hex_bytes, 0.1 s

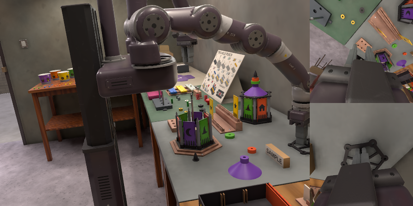R 491 461 916, 0 100 0, 77 1 64, 5. L 145 178 1337, 0 100 0, 63 0 -78, 26. Base. Camera 475, -3 27 96, 99 11 0

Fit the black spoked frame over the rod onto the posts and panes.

8007FD764800800800FFD800800800800800800B81800800800
